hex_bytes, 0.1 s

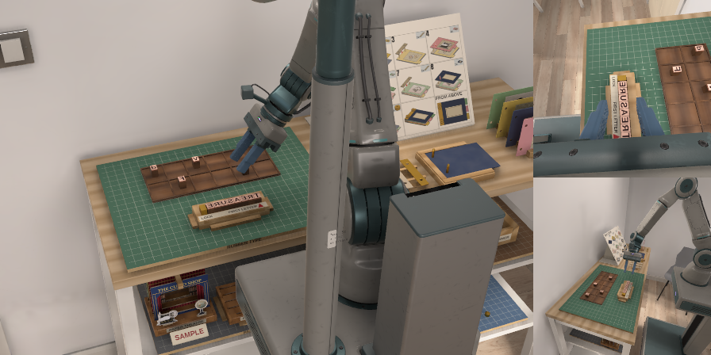R -65 957 1340, -59 78 -21, -33 1 94, 38. Base. Camera 1932, 0 60 80, 100 1 0

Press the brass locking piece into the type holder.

8038057FC800800800A7F800800800
